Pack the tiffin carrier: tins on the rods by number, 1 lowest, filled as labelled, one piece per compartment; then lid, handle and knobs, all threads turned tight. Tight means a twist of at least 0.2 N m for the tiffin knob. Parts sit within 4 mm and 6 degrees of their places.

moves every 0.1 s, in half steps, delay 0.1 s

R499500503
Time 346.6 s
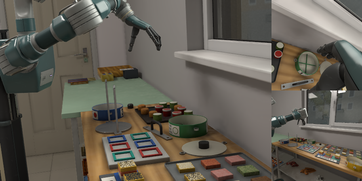C512 R509529607500600501599500486096t515488623i521606624m504606625r487607622l472604602e460497532

Rm500498500
Ri498500500m500481499r500489501l500498501
Ri496500500m500456485r500458494l502476507
Ri495500500m502444462r502436467l506446496
Rm502458456r503448447l507438468
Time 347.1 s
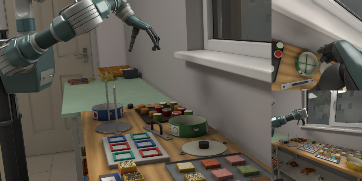C512 R509529607500600501599500486087t515488623i518605624m504574618r487579621l473590608e460497532

Ri498500500m502481468r502475456l504461454
R497498503l502488462
Rm500498493
Rm500500495r500501495l501500494
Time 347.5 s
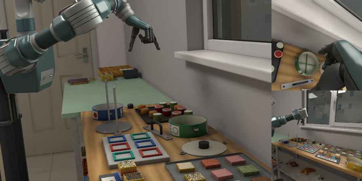C512 R509529607500600501599500486072t515488623i516605624m506544579r490539571l478539563e460497532

R497500503r500500498l500500498
R496504506503500501500r500500498
R491510512508500506500r500500498
R488514519514502510500r500500498e501506496
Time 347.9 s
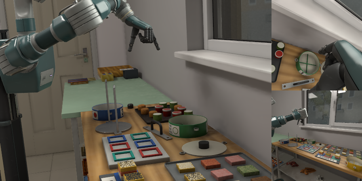C512 R508530608498600503599502486072t515488623i516605624m506544574r490539568l478539560e460498532

R484520527519502512500e501504496
R478522533525504517500r500501499e500508494
R472526540531506521500e502514493
R467526546535510528500e503518490
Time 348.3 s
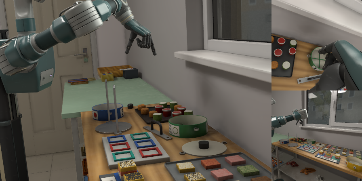C512 R503535615487597521597517485072t515488623i516605624m506544574r490540566l478539560e460499531

R461526550541512532500e503518490
R456522556545516537500e502520487
R451516558550520544500e502522487
R449506561552526551500e502524487
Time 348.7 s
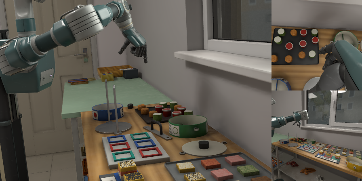C512 R494538627467579552587547485072t515488623i516605624m506544574r490540566l478539560e461503528

R450498562552530558500e502526487
R454486561553536566500e501528485
R461474556554542574500e500530483
R473464550555546582500e500534481
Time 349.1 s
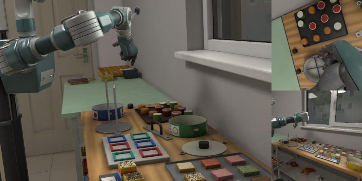C512 R484534641458533585551585492072t515488623i516605624m506544574r490540566l478539560e461508526

R488458545553550589500e500534481
R506456534551552596500e497534480
R523456524548556604500e498538482
R542464511546558611500e495538480
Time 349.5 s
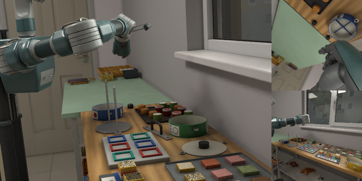C512 R485524648484484597495599516072t515488623i516605624m506544574r490540566l478539560e461512523

R559476498544558618500e495540480
R573496485542558623500e496542482
R582518473541558626500e493540481
R584544462537558629500
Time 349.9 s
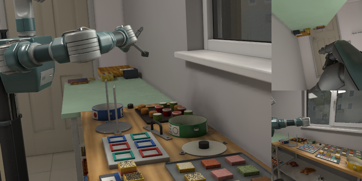C512 R501520646548470582438555557072t515488623i516605624m506544574r490540566l478539560e460519519

R581568454536558631500
R570588447534560632500
R556612444533564635500
R537628442531566633500
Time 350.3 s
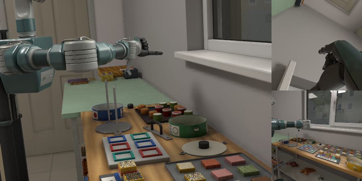C512 R521541632584531545464470588072t515488623i516605624m506544574r490540566l478539560e457528514

R517630447525568625500
R498620454519570612500e505516507
R485602465512568598500e508508512
R477580472505564581500e514496521
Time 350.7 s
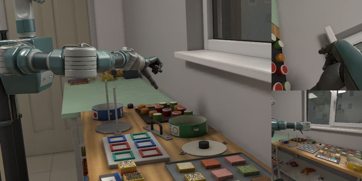C512 R522567622554581522533455583072t515488623i516605624m506544574r490540566l478539560e457531514

R477558478500562566500e518484527
R479546482495560553500e523478534
R481526483491558539500
R484514485487554530500
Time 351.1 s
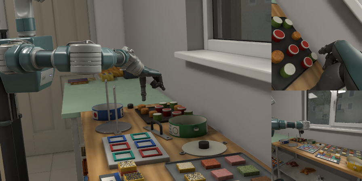C512 R516580616518598507580481556072t515488623i516605624m506544574r490540566l478539560e461529520

R485504486487550522500e520472538
R486496486488548515500e518466538
R487492488489544510500e515470535
R487492488487540507500e513474538
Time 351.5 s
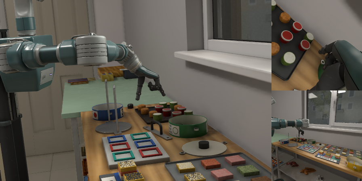C512 R513580612503600495597498524072t515488623i516605624m506544574r490540566l478539560e465524527

R489488487486536503500
R490486489487532500500
R490488491491528499500
R491488493493522498500
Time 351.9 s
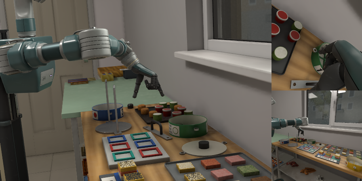C512 R510578609499599487600501499072t515488623i516605624m506544574r490540566l478539560e467519534

R492490494493518498500
R492492496494514500500e503488516
R495496498496508499500e502490512
hold
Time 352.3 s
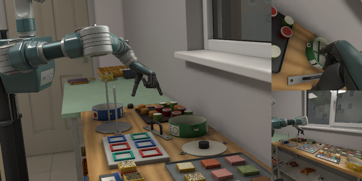C512 R509576607497599483599500487072t515488623i516605624m506544574r490540566l478539560e468517538

hold
R499500503500500500500
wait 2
R496498501
R498500501t500503501i500498501
R505502496500494500500t500508501i499492501
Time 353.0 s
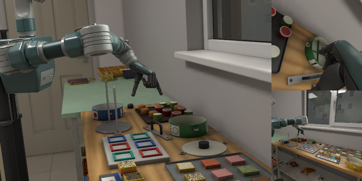C512 R509576607498598483599500486072t515488623i516605624m506544574r490540566l478539560e468516538

R512506492500488500500t500511501i500489501
R522510484500478500500t500511501i500488501
R532514476500472500500t500512500i500487500
R539518471500466500500t500512500i500487500
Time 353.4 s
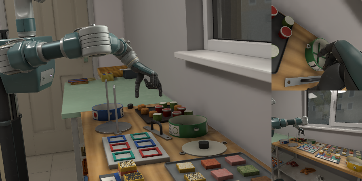C512 R512578605499598483600500495056t515499624i515594625m506544574r490540566l478539560e467517535

R541518471500464500500t500511500i500488500
R541518471500464500500t500511500i500488500
R541518471502464499500t500511500i500488500e482512462
R541520471502464499500t500509500i500488500
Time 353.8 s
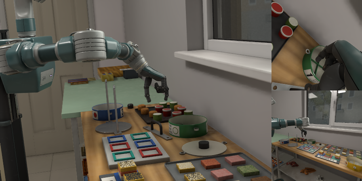C512 R521581599503598483598501520034t515512625i515579625m506544574r490540566l478539560e463521526

R541520471500462500500t500509500i500495500
R541520471500462500500t500509500i500495500
R540518469500464500500t500504499i500494499
R540518469500464500500t501517495i502478494m500500498r500500498l501500498
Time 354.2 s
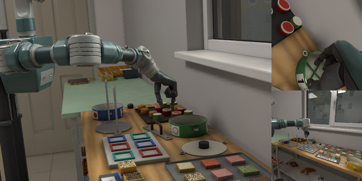C512 R530586592507599485589501546018t515523625i515569626m506544574r490540566l478539560e460523519

R541518471500462500500t500502500i500499500m501500500r500500501l501500500
R541518471501462497500t501512497i502492497m500500499r500500499l500500499
R541518471499464498500t499494502i498511503m500500501r500500501l500500501
R539518471500466500500
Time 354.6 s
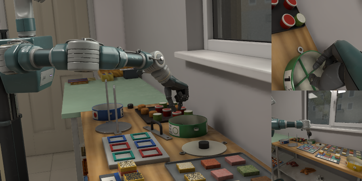C512 R539590585511599487574500567004t516532623i516559624m507544573r490540566l479539559e459528517

R536516475500468500500t499493502i498508502
R525512480499474498500
R515506488499482498500
R505502496
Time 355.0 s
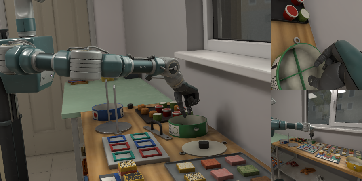C512 R547593579514599491556500583012t515528624i515565625m506544574r490540566l479539560e460535520

hold
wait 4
R497498503
hold
hold
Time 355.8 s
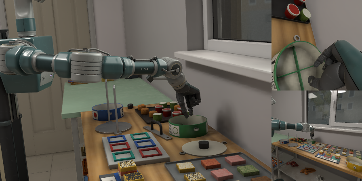C512 R548594579515599491554500584012t515528624i515565625m506544574r490540566l479539560e460535520

hold
R498516505e505502507
R497536510
R498550511502498499500
R496556512
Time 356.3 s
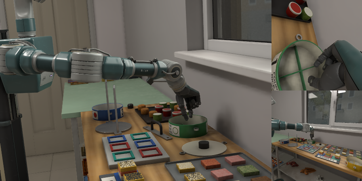C512 R548598580514599491554500584012t515528624i515565625m506544574r490540566l479539560e461538521

R496550508
R497536503499500498500
R498522501
R497516503
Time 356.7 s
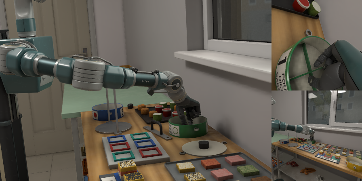C512 R548607581515599492554499584012t515528624i515565625m506544574r490540566l479539560e461542522

hold
hold
R498508501
Rt501501500
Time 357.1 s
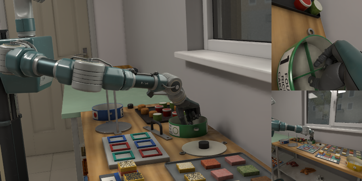C512 R548608581515598491554499584012t514527624i515565625m506544574r490540566l479539560e461543523

Rt501504500i500499500
Rt501506500i501496500
Ri500496500
Ri500496500
Rt500506500i500496501
Ri500496501
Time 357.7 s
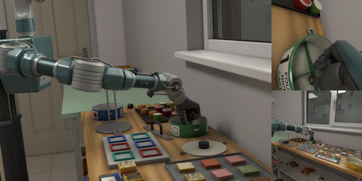C512 R548608581515598491554499584007t514530625i515561625m506544574r490540566l479539560e461543523

Rt501504500i501495500
Rt501501499i501493499
Ri501492499
Rt501506499i501496499
